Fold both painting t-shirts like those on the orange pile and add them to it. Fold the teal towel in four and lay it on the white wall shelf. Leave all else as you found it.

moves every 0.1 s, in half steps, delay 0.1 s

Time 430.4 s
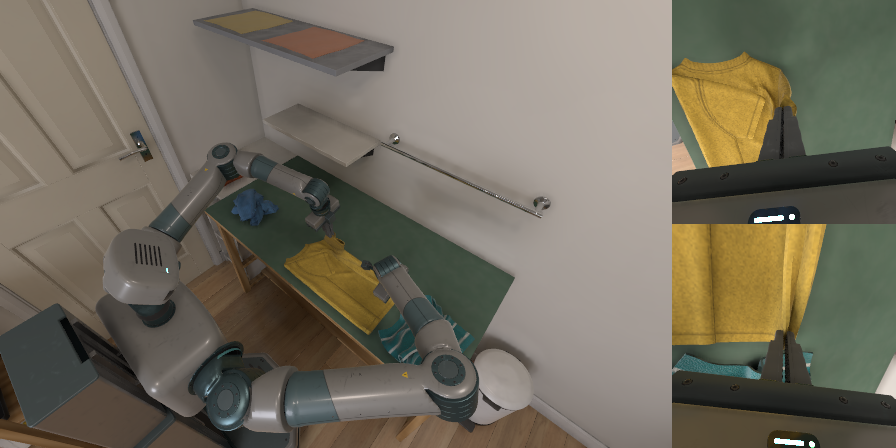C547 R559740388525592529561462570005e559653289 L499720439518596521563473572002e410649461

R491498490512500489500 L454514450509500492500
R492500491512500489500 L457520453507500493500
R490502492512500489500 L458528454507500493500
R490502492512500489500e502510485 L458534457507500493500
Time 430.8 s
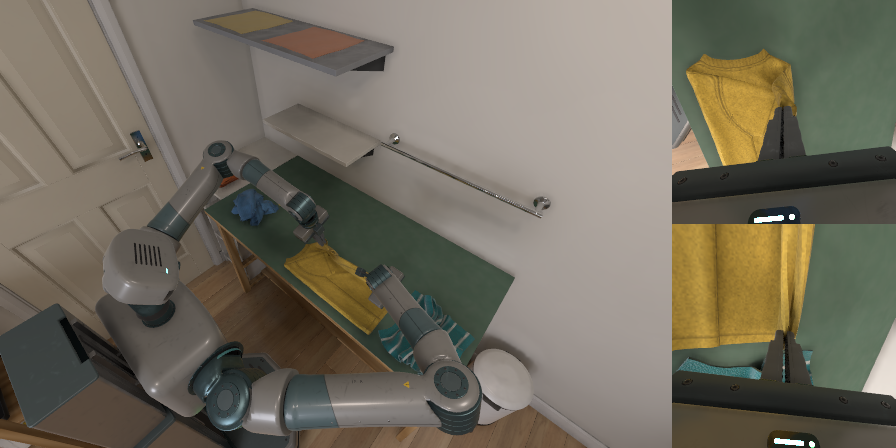C547 R558740387531588535558453566005e559656284 L492723431522594526562466571002e408648461

R490502492513500488500e502514485 L460538458507500493500
R492502494512500489500e502514487 L465540464507500493500
R492504494510500491500e503518489 L472542469507500493500e513516499
R495504494510500491500e502516490 L476544473507500493500e516518499
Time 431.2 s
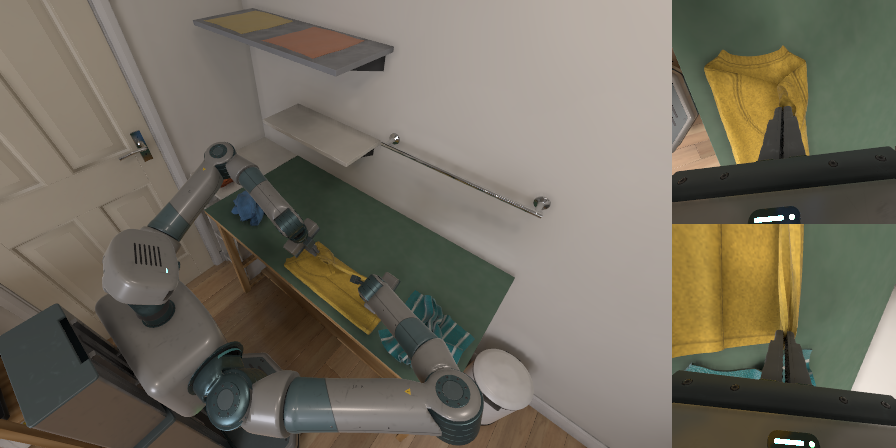C547 R557741386536583542555445563005e560658282 L486730424526592530560460569002e409650462

R493504493510500491500 L479546476506500495500e518524500
R493504493510500491500 L478552479507500493500e521532500
R492502494510500491500 L481554482507500493500e523536498
R493502495507500493500 L486540488
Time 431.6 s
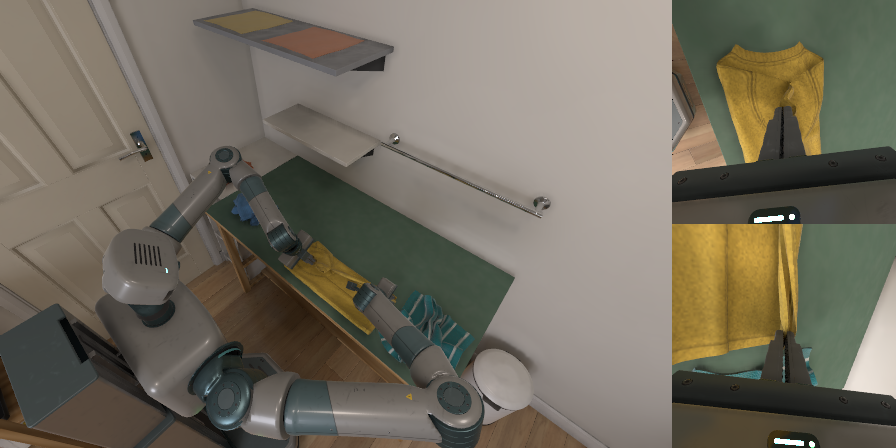C547 R556742384541578547552438559005e560661279 L483739420530589534559455567002e413655461

hold
L496504498
hold
hold
hold
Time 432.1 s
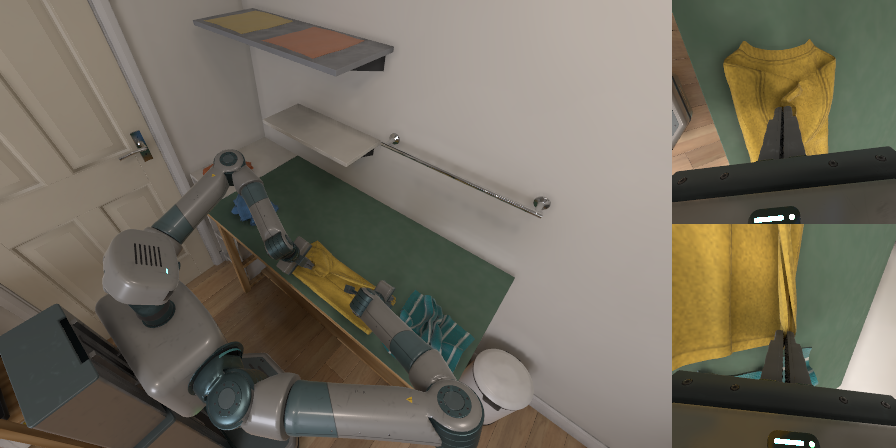C547 R556742384542577548551436558005e560662279 L482742420531589535558454567002e414656461

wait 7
R499496499 L495498491
R500496497501500499505 L491498484501500499510
R500494497 L491496484501500499507
R499494499500500500508 L493496490500500500505
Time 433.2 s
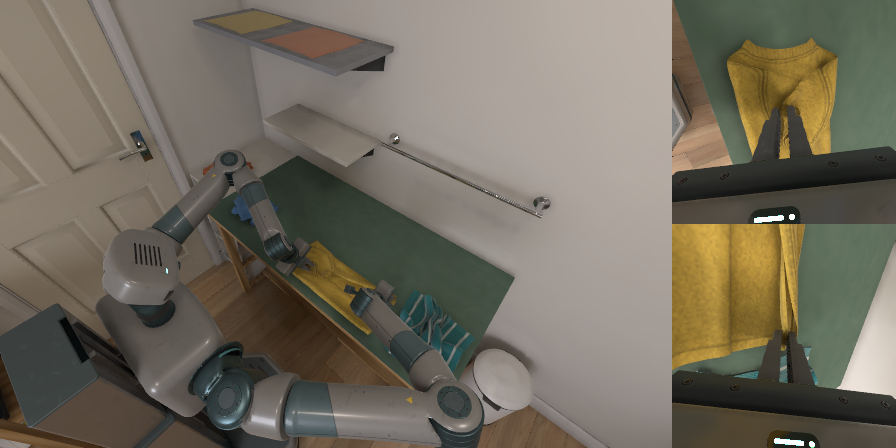C547 R556742384542577548550436558009e560662278 L482742418531588535558453567007e415656460

R497494500
R497494500500500500508 L496496498500500500509
R496494498
R496492496500500500504 L496494498500500500503
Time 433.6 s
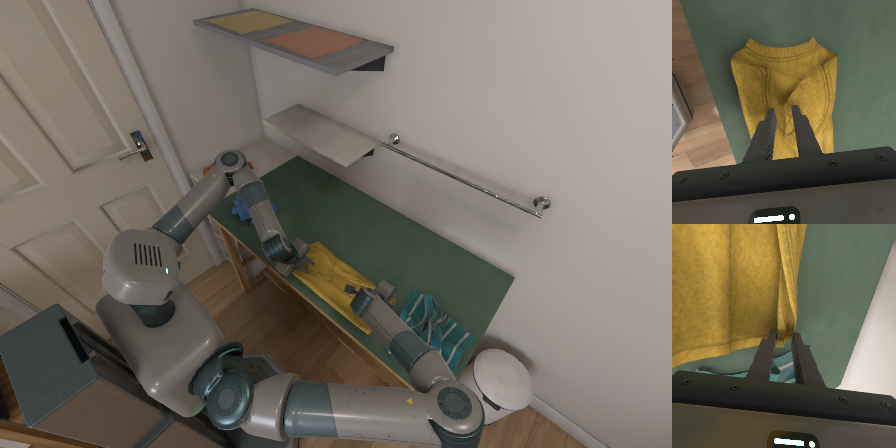C547 R556741384542577548550436558025e560662278 L481742417531588535558453567026e415656460

R488486487497500503500 L492488491499500501500
R479478476493500507503 L485478486496500504503
R469474469491500508500 L480472481494500505500
R468470467487500509503 L478468482493502507504
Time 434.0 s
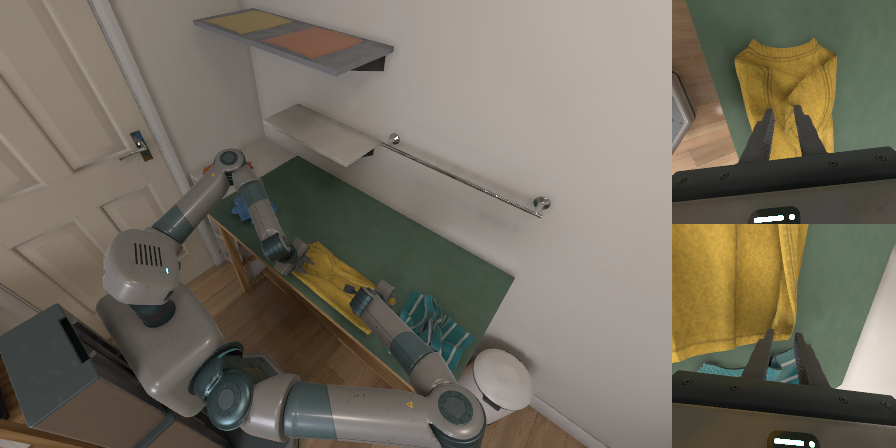C547 R553738381540579546552439560032e559660275 L480739416529590534559456567032e414654460

R472466474481496512500 L483464496488506511500
R477460483475492514503e490446509 L488460514485510516503
R476454489471488518500 L490456528482512519500
R475452490469488520503 L488452532482512522503
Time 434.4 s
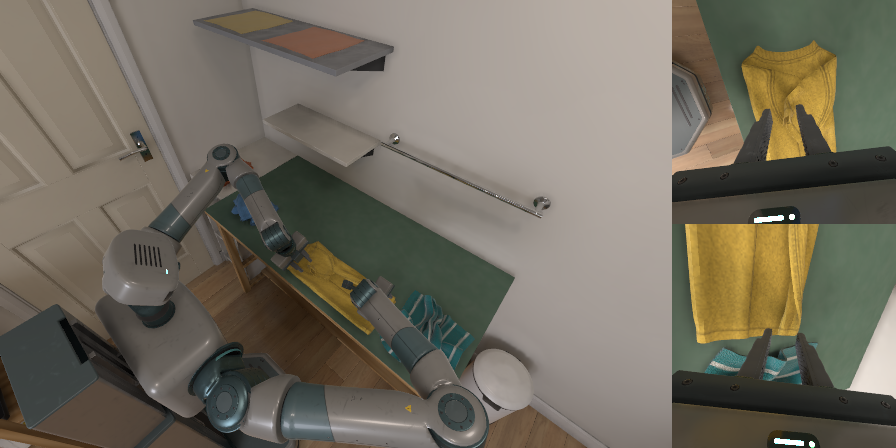C547 R549732377532588537554452569038e558652276 L477732417523594525566466568039e408650462

R476450489469486520500 L488450532482514522500
R476450489469486520504 L490450531480514523503
R476450489469486520500 L490452531479514522500
R476452489469488520500 L489454529481512520500
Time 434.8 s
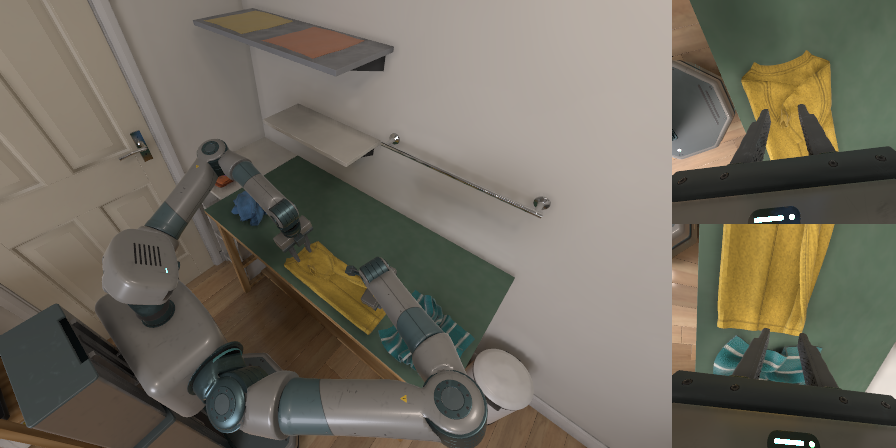C547 R546724375518596522553472580045e556644280 L476724422511599512574484565045e401648464

R482466492478492514500 L492468521488510514500e489494502
R489480497 L494482511
hold
hold
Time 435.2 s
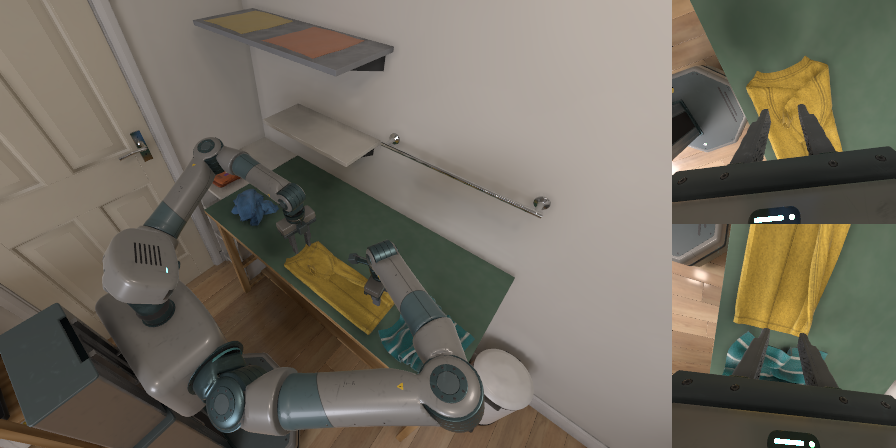C547 R544720374511599513551483584045e555641283 L475720425505600506578492562045e399647465

hold
R513514526496502504485e502502538 L517516501499500501485
R527532554491506508470e503506575 L537532505496500504470
R541544576487508512500e503512605 L552544507493500507500
